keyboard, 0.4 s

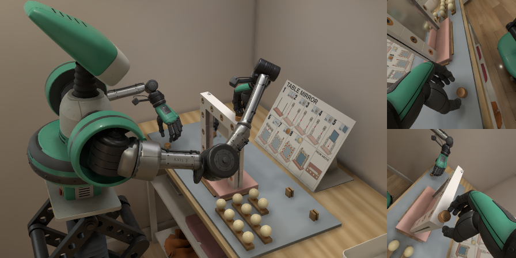R 150 700 1339, 0 100 0, -42 -1 91, 34, tips 15 22 124, 21 71 125, 4 71 125, -13 71 122, -28 74 110. L -133 958 1640, 0 100 1, -70 -1 72, 42, tips 15 -18 125, 21 -75 125, 4 -76 125, -13 -76 122, -27 -78 109. Base. Camera 1026, -1 49 87, 100 2 0

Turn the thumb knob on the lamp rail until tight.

R> a9 s4 index 0 1 0 L> x1
